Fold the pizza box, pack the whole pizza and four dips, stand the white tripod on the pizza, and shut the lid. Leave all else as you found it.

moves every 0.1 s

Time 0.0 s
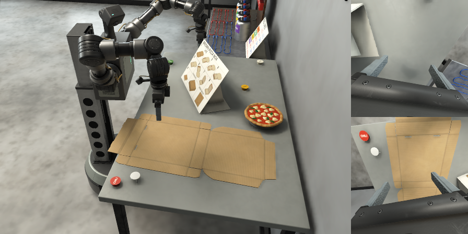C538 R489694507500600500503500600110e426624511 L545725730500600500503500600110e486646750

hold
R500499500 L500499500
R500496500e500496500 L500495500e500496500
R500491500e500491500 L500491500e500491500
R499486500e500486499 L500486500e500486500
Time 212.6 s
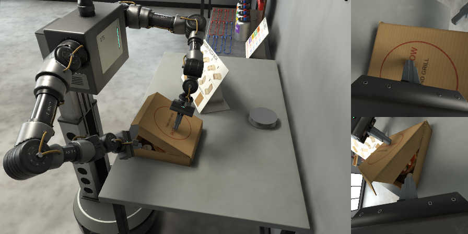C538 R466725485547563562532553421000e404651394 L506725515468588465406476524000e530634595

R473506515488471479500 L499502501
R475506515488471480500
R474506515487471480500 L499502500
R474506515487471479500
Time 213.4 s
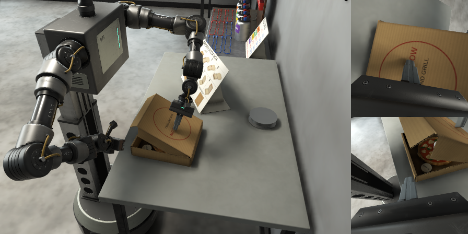C538 R445730496529564571594493468000e403655396 L505727515468588465406476524000e529635594

R499500500
hold
hold
R499502518 L499502501
R498505536 L498504501
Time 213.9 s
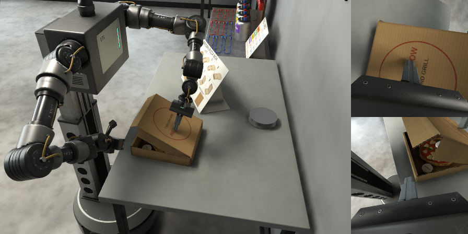C538 R445730498529564571595492469000e404657396 L505727515468588465406476524000e529635594

R500504544e524539517 L497506501
R504503542 L497505501
R509502540 L497505501
R510501536 L497505501
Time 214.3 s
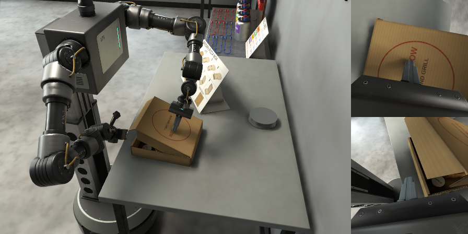C538 R446732516529564571595493469000e414673404 L504729515468588465406476524000e529637594

R510500525 L497505501
R509499511 L498505501
R512499501 L498504500
R515500496 L498504500
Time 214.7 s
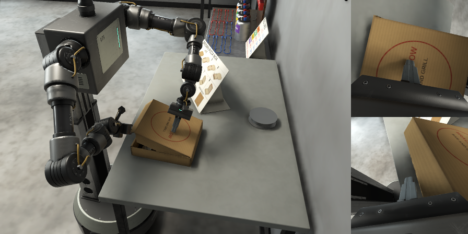C538 R451732523529564571595493468000e421679409 L503731516468588465406476524000e529638594

R518500495 L498503500
R519500495 L498504501
R521499495 L496505501
R521500496 L496506501
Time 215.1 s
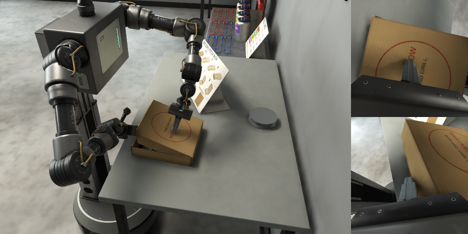C538 R457732520529564571594492468000e425676408 L504731516469588464406477524000e529638594

R514504498e512496500 L496509501
R506510499 L497510500
R500513499 L497510500
R498512499 L496509501
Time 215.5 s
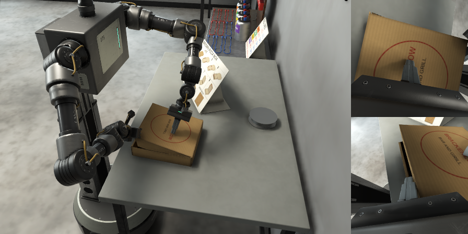C538 R460736520528564571595493469000e428676409 L503734516469588464406476524000e529640594

R495507494 L497509501
R492502488 L497509501
R489499483 L498509501
R486498481 L498507501
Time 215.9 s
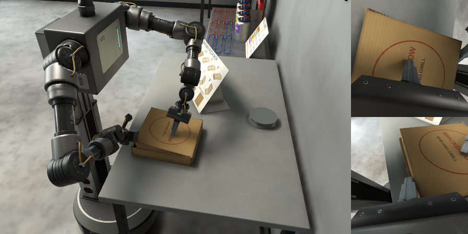C538 R457738516529564571595493468000e422675407 L502737516468588464406476524000e528643594

R484495480 L499505500
R484492478 L499504500
R486490475 L499505500
R487488472 L499506501
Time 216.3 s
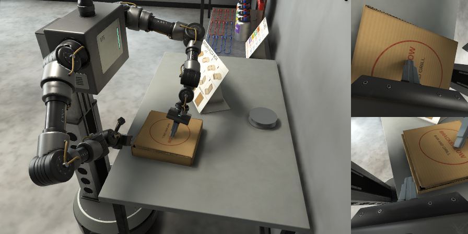C538 R451735506529564571595493468000e413666401 L502739516469588465406476524000e528644593

R489487469 L499505500
R491486468500500500540 L499504500
R498488472500500500540 L499503500
R506491476500500500540 L499501501
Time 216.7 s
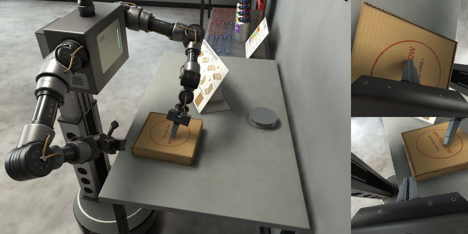C538 R448729494529564571595492468012e404653395 L502740516469588465406476524000e527645593

R510493477500500500540 L499494502
R511492477500500500540 L500486504500500501540
R510492477500500500539 L503477510500500500540
R509493479 L505473519500500500540
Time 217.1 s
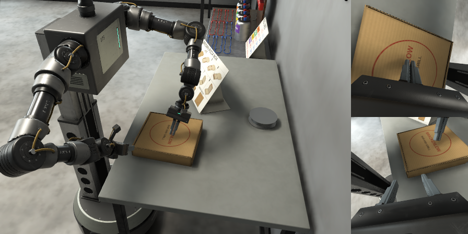C538 R452726484529564571594492468069e401646393 L502735518468588465406476524010e529642596

R506495487 L507471525500500500540
L508470527500500500540
R500500500 L508469527500500500540
L507472526500500501526
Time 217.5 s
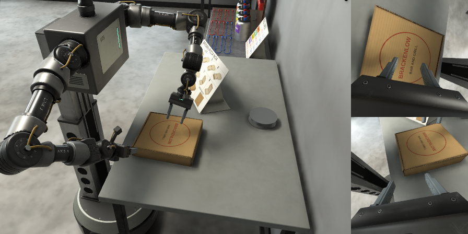C538 R454725480529564571595492468079e400643393 L505723529469588464406476523068e531631609

L504483516
hold
hold
L500500499
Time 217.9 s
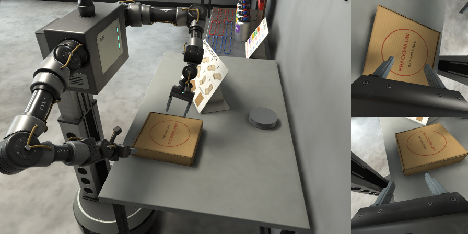C538 R454725480529564571595492468079e400643393 L506718533468588464406475523080e532628613

hold
hold
hold
hold
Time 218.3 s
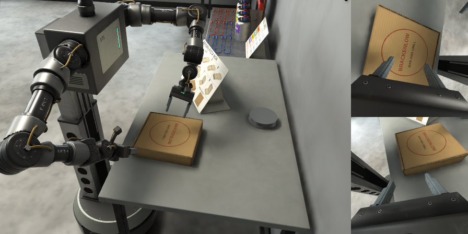C538 R454725480529564571595492468079e400643393 L506718533468588464406475524080e532628613

hold
hold
hold
hold
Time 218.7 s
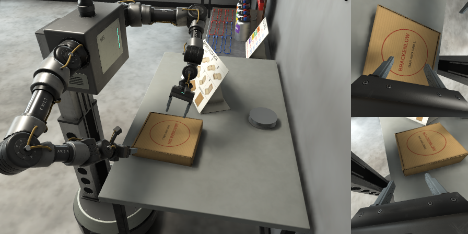C538 R454725480529564571595492468079e400643393 L506718533468588464406475523080e532628613

hold
hold
hold
hold
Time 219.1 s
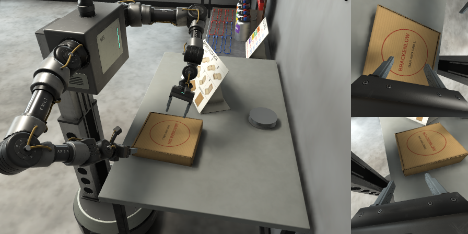C538 R454725480529564571595492468079e400643393 L506718533468588464406475523080e532628613

done
